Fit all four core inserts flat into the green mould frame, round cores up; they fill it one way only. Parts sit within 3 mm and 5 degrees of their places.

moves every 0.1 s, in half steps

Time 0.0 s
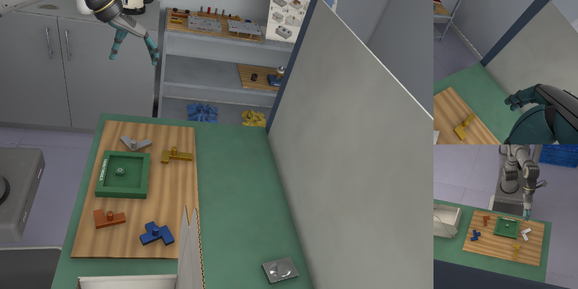C541 R467601437500600500599500515081t513490603i520589604m505590605e380587393

R501500498
hold
Ri501500500
Rm501500500
Ri502500500m502500500
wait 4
R503500499i500499500
R509510499500504500500t500506501i500491501m500494500
R520522500500506500500t500511501i500486501m500488500
R532542501500512500500t500512501i500486501m500488500
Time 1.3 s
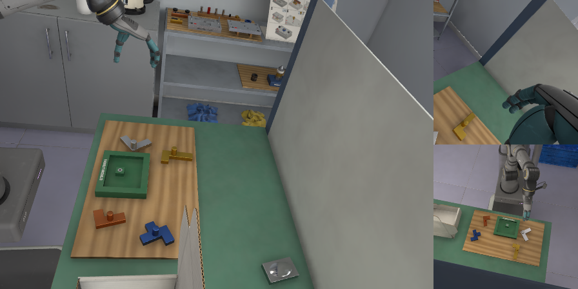C541 R468604437500600500599500513070t513497605i520578605m505582605e381587394

R543558501500516500500t500512500i500488500m500488500
R556578502500522500500t500511500i500489500m500488500
R564594503500524500500t500512500i500491500m500488500
R570604504500526500500t500505500i500495500m500495500
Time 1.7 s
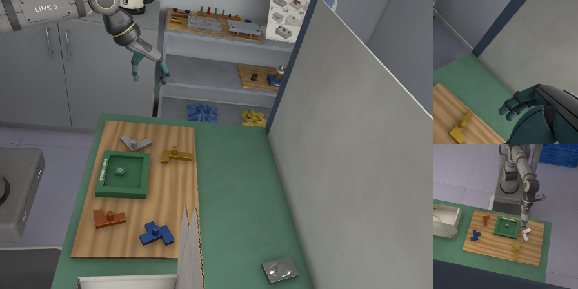C541 R478617437500600499600500500044t513511605i520565606m505567605e385588396

R570608504500526500500t500504500i500497500m500495500
R568610503501526498500t500503500m500497500
R565612501501526498500t500499500m500499500
R560614502501524498500t500510499i500495499m500495499
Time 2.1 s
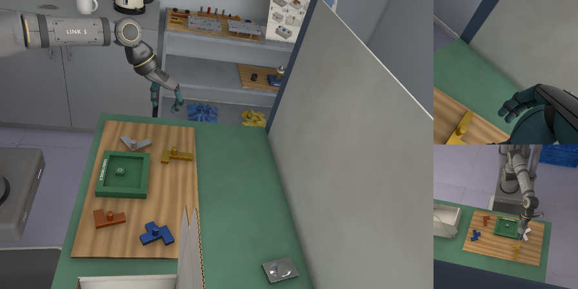C541 R488634438500600500599500486039t513513605i520564606m505565605e394590400

R556616502500522500500t500502500i500500499m500499500
R547614503500518500500t500508499i500497499m500496499
R539608501501516498500t500498500i500503500m500501500
R526596500501510498500
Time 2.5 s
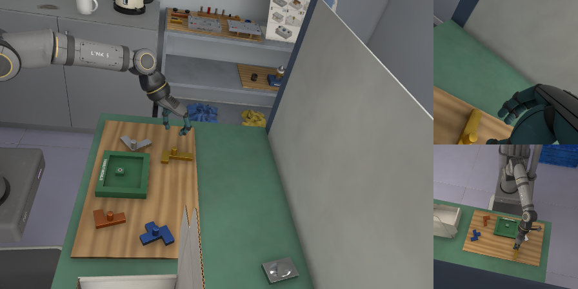C541 R497654439499600500597501474031t513518604i520561605m505562605e403595405

R515580500501506498500
R507558499
R503540499
R501522498
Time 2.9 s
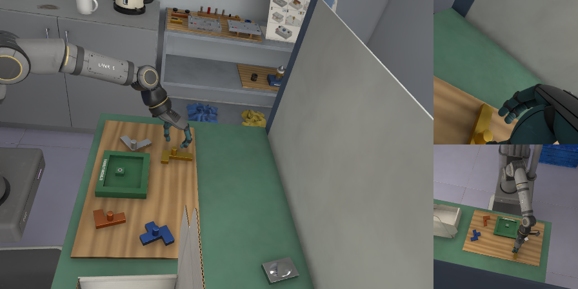C541 R499666439500600500596500472036t513515604i520564605m505563605e406597407

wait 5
R501498498
R502498496
hold
hold
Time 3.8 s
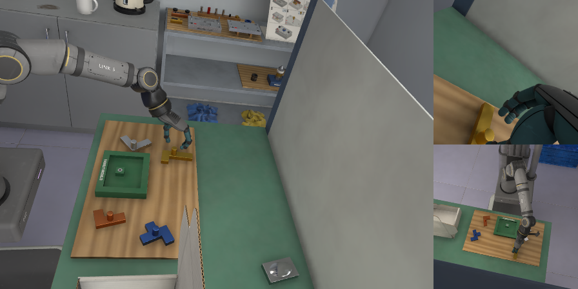C541 R499667439500600500596500472036t513515604i520564605m505563605e407597407

hold
R500510500t500503500i500498500m500498500
R498522499t500505500i500496500m500496500
R498532499
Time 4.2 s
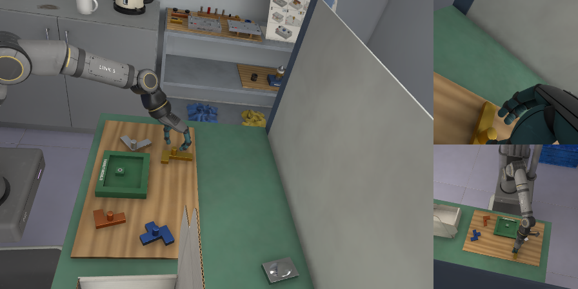C541 R499669439500600500596500472030t513518604i520561605m505561605e407598408

R499536497t500504500i500496500m500496500
R500532500t500504500i500496500m500496500
R500526500m500496500
R500516500t500504500i500496500m500496500
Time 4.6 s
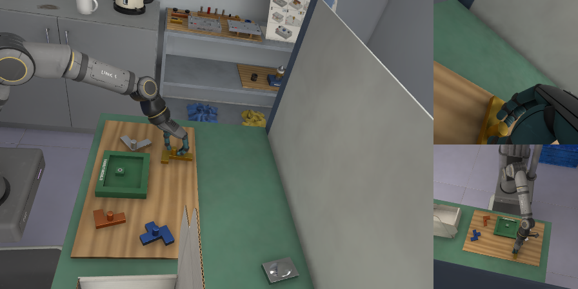C541 R499674439500600500596500472022t513523604i520557605m505556605e408599409

Rt500504500i500497500m500496500
Ri500496500m500496500
Rt500504500i500496500m500496500
Rt500499500m500496500
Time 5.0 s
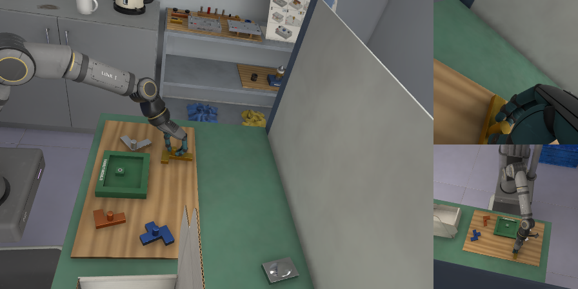C541 R498675439500600500596500472014t513525605i520552605m505551605e408599409

R501498498i500496500m500496500
Ri500496500m500501500
Ri500496500m500501500
Rt500501500i500499500m500499500
Rt500506499i500499499m500496499
Rt500509498i499497499m500495499
R499498497t500507498i499497499
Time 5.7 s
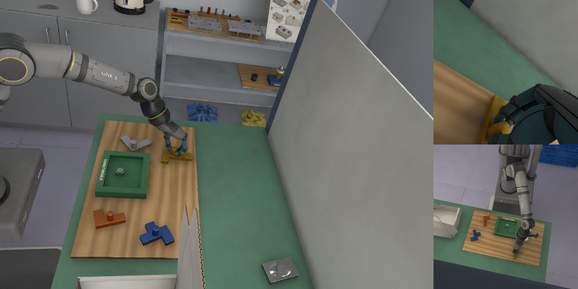C541 R499675439500600500596500472012t513526604i520550605m505550605e408599409

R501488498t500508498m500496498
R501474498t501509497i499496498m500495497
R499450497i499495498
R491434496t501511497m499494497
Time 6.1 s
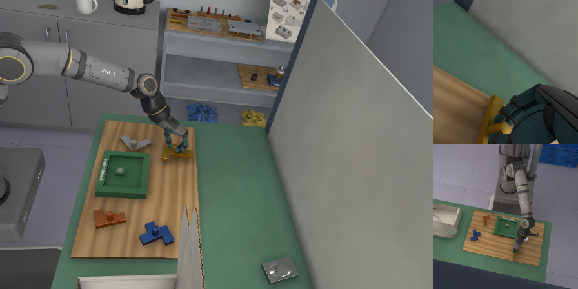C541 R498670439500600500596500472011t513526604i520549605m506550605e407598408

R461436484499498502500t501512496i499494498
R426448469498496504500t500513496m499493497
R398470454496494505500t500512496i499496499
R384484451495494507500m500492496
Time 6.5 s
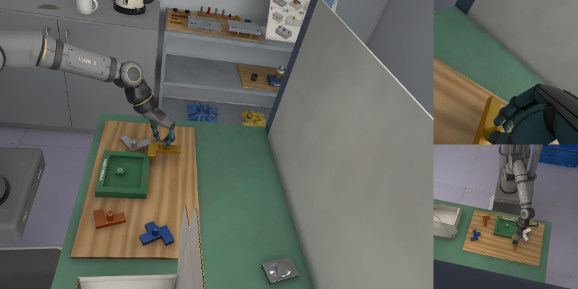C541 R486662433499600499597501474003t514531603i519546604m504548604e397592402

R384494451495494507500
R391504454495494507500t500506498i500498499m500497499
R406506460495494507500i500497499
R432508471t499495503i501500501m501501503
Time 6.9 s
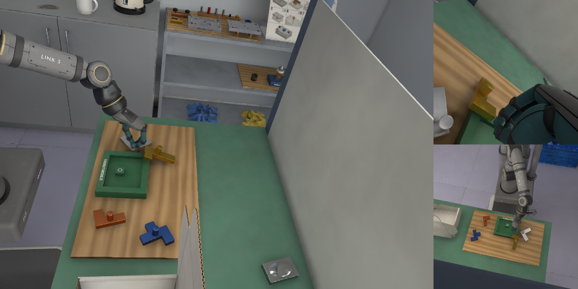C541 R470662426497600496597502477000t514537601i519545604m504543602e381587394

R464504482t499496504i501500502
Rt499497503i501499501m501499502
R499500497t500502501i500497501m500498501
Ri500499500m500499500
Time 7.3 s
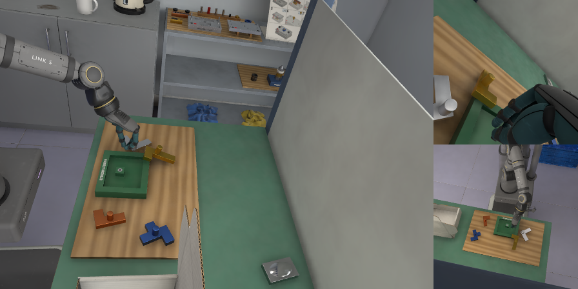C541 R465662424495600495597504478000t513534605i520544606m505543605e378587392

R504498500t500503499i500499499
R512490503501500503500t500496500i500505500m500506500
R525484507501500507500t500486500i502515500m500515500
R548486516501500513500t500482500i501522501m500519500
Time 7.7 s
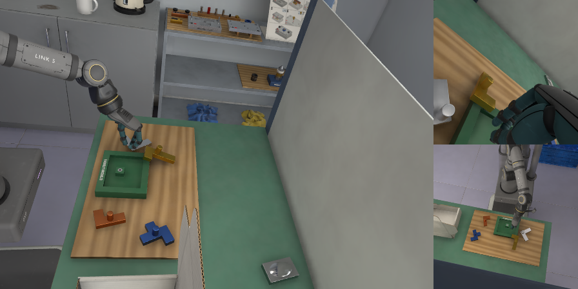C541 R467661425493600496597506478011t513527605i520550607m506552605e379587392

R572492524501498522500t500485500i500517499m500515500
R591498530502498527500t500491500
R599500533503498529500
R591504530502498527500i500501499
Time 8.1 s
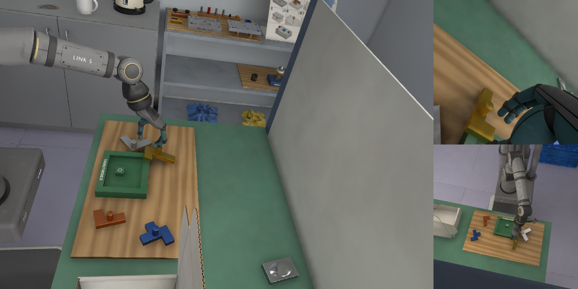C541 R482660431477597496595522479035t513516605i520563606m506563605e395591400

R574508525504498521500
R550512515503500514500
R529514508
R513510501501500503500
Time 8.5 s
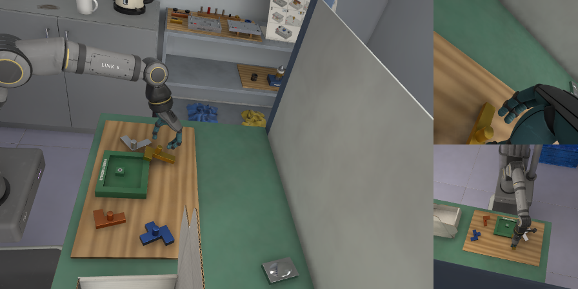C541 R490662434468595497593530479036t512515605i520563605m506563605e408598405

hold
hold
hold
R496510498t500505500i500497500m500496500
R494522499t500506500i500496500m500495500
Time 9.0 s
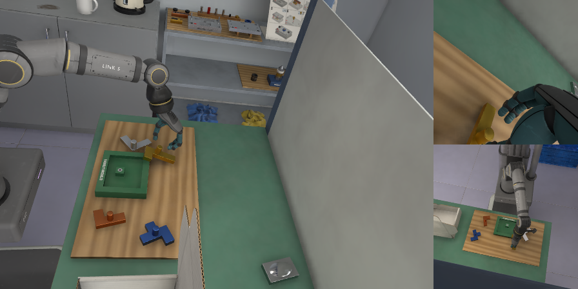C541 R490663433468595497593530480035t513516605i520563605m506563605e409598405

R489532500498500499500t500506500i500496500m500495500
R489534500t500505500i500496500m500495500
R490530498t500505500i500496500m500495500
R493524497t500505500i500496500m500495500
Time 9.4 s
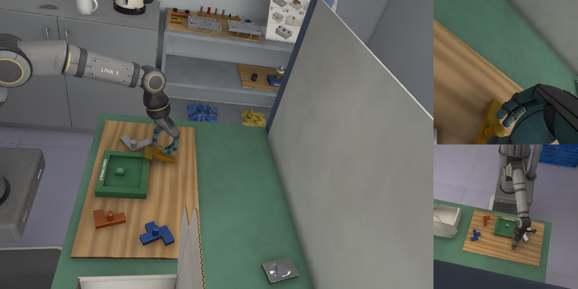C541 R488668434469595496593530479022t513523605i520558605m506556605e408598406

Rt500504500i500496500m500495500
R498506499t500505500i500496500m500495500
Rt500500499i500496500m500495500
Rt500499500i500496501m500495500
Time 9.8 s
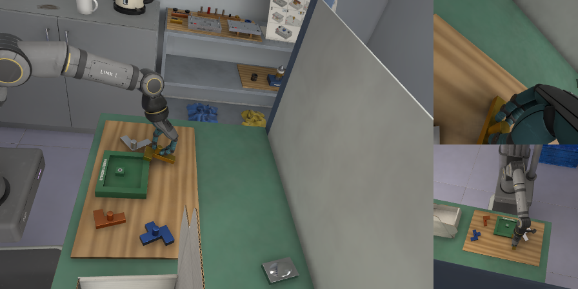C541 R487670433469595496593530479014t513526605i520553605m506551606e408598406

Ri500496500m500500499
Ri500495500
Ri500493500
Ri500496500
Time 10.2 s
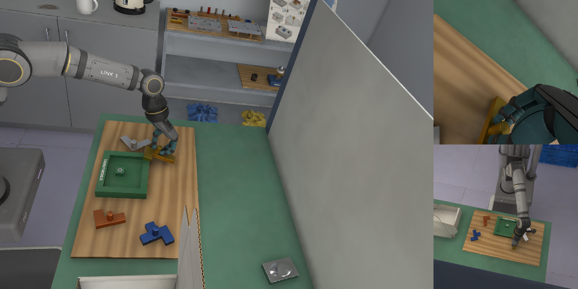C541 R487670433469595496593530479014t513524605i521549606m506551605e408598406

Rt501507498i499498498m500497499
Rt501511497i498497497m500496499
Rm500496499
Rt501510497i499495498m499495498
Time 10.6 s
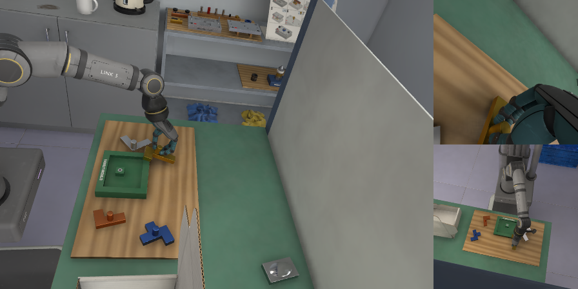C541 R487670434469595496593530479011t513526604i520548605m506551605e408598406

R501488498
R501476498
R501456498
R495442496501500498500t500510497m500494498
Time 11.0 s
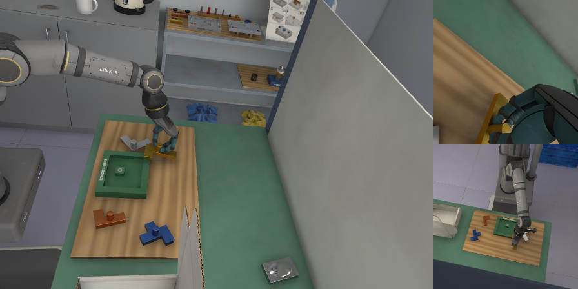C541 R487666434469595496593530479010t513527604i520548605m505551605e407597406

R476436490501498494500t500512496i498494498m500493497
R450444479500496485500t500513496i498493498m500492497
R422462469499494476500
R403480463499492471500m500492496
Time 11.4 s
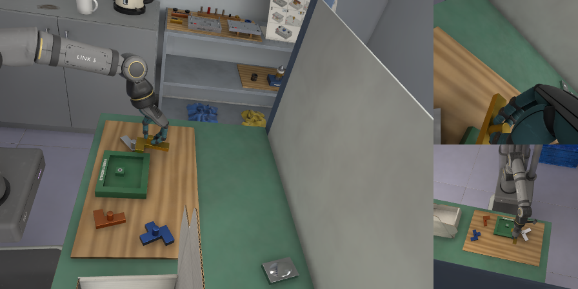C541 R479658430479598496596520482009t512527604i520548605m505551605e397592401

R397494461499490471500
R405502464498492473500
R429518472500494480500
R457532484499496487500
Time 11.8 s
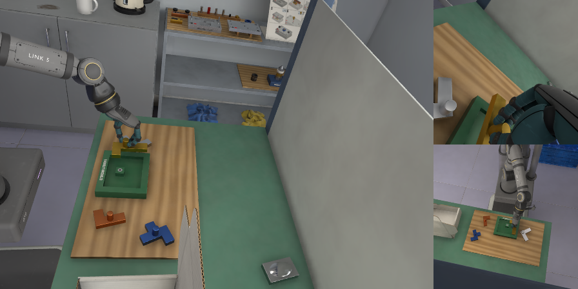C541 R464660424494600495599505486009t512527604i520547605m505550605e377587391

R482536492
R495530496
hold
R501506498
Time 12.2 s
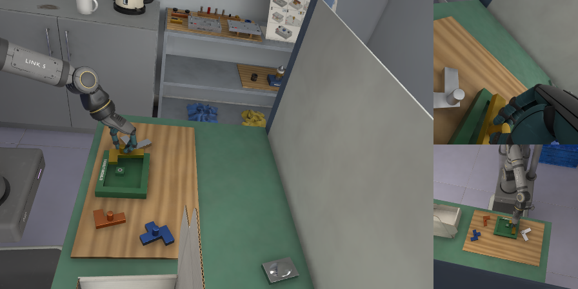C541 R463665424496600495599503487009t512527604i520547605m505550605e375587390

Ri499495498
hold
hold
R502498501492506509500
R503500503485510515500
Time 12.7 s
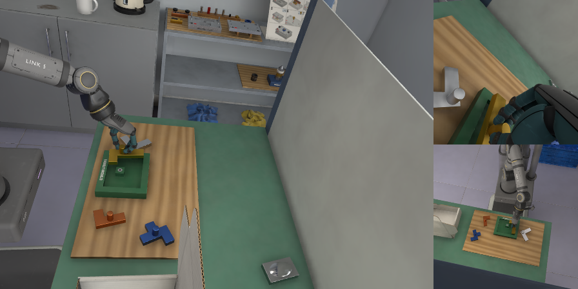C541 R463665423495600494599504486010t512527604i520547605m505550605e376587391

R504504506481512518500
R505504504486510513500
R504502502490506509500
R502500501
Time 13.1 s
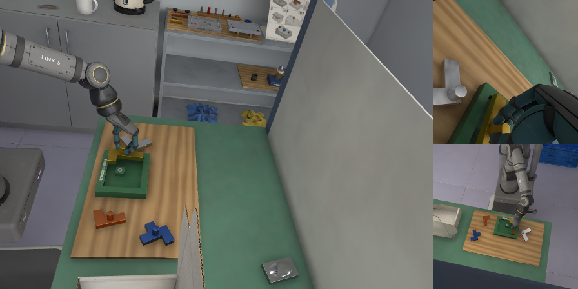C541 R463666424485598485597511479010t512527604i520548605m505550605e382588394

hold
hold
Rt500513496m499491495
hold
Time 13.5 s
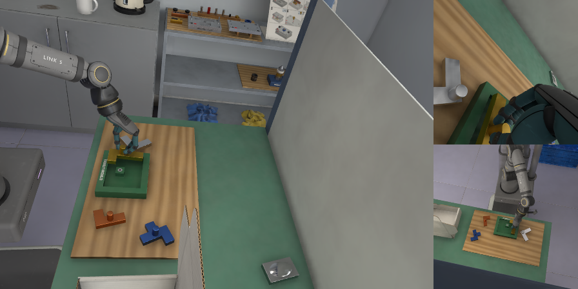C541 R463666424485598484597512479009t512527604i520547605m505550605e382588395

R501500498499500502500
R501502498497500503500
R503506499
R503508499
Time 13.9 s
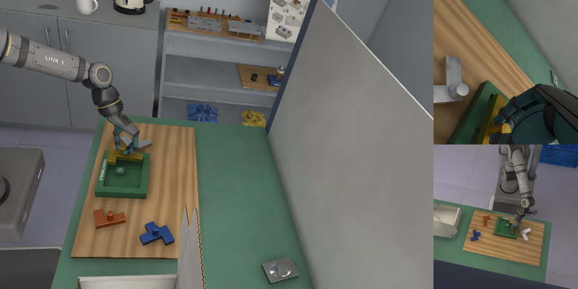C541 R463667424484597483597513479009t512527604i520547605m504550605e383588395

R500510500
R500508500i499496499
R504504502
R506502502501500498500
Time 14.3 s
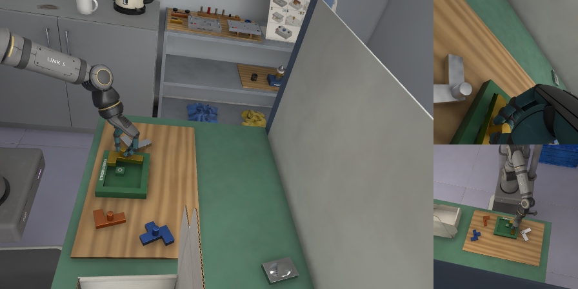C541 R463668424484597483597513479009t512527604i520548605m504550605e384588396

R502502501501500492500
R497504501502500486500
R494506499501500483500
R494506499502500486500
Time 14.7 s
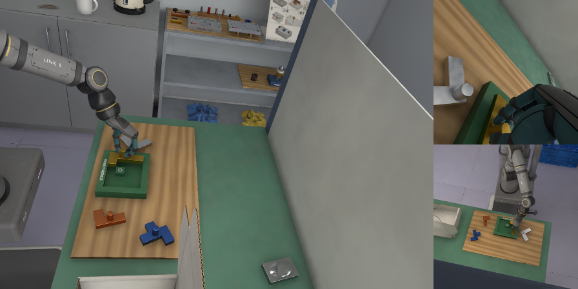C541 R463670425491598483598505479009t512527604i520548605m504550605e383588395

R496506498
R498508499
R498508499
R498506499
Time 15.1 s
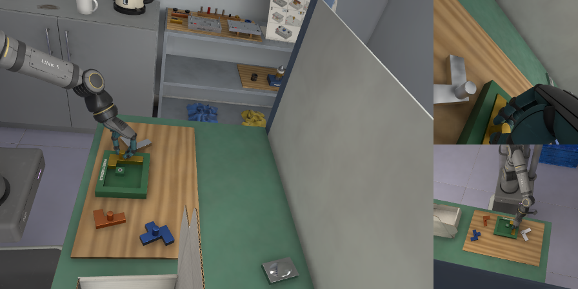C541 R462671425494599484598503479009t512527604i520548605m504550605e382588395

hold
hold
R501500498t499512496
hold
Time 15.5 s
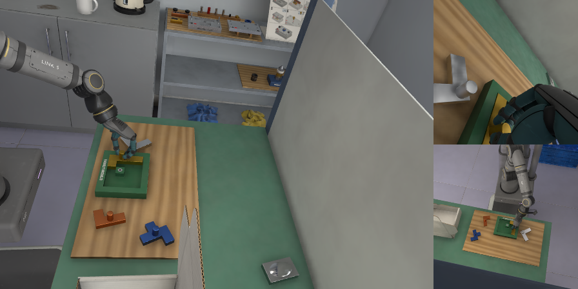C541 R462671425494599484598503479009t512527604i520548605m504550605e382588395

hold
Rt500506498i500498499m500495498
Rt501500500i500500501m500499500
R500496500t500499500i500501500m500501500
R500492500t500499500i500502500m500502500
R500484500t500498500i500502499m500502499
